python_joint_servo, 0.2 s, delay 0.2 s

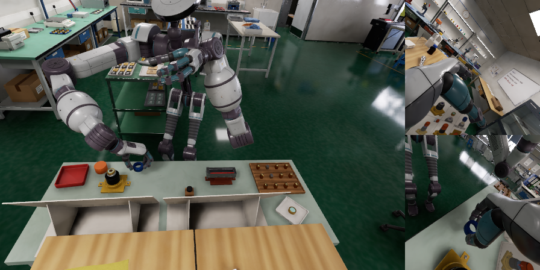R joints 109 32 -99 91 122 -67 -79, 644 1 79, -2 0 -100, -61 79 1, 39, tips 20 26 153, 30 86 155, 5 86 154. L joints 72 29 -8 139 32 -87 107, 659 142 578, 58 -80 -16, -81 -58 -6, 119, tips 21 13 152, 30 -130 154, 6 -130 154. Torso joints 450. Camera 1249 416 826, -77 -15 -62, -24 97 7
right.servo_j([1.909, 0.553, -1.725, 1.585, 2.127, -1.177, -1.378])
right.gripper.move(0.039)
right.move_thumb(0.020, 0.026, 0.153)
right.move_index(0.030, 0.086, 0.155)
right.move_middle(0.005, 0.086, 0.154)
left.servo_j([1.257, 0.513, -0.131, 2.423, 0.563, -1.511, 1.863])
left.gripper.move(0.119)
left.move_thumb(0.021, 0.013, 0.152)
left.move_index(0.030, -0.130, 0.154)
left.move_middle(0.006, -0.130, 0.154)
torso.move(0.450)

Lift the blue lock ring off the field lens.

right.servo_j([1.862, 0.597, -1.768, 1.634, 2.047, -0.956, -1.184])
right.gripper.move(0.024)
right.move_thumb(0.022, 0.050, 0.148)
right.move_index(0.030, 0.070, 0.151)
right.move_middle(0.006, 0.079, 0.152)
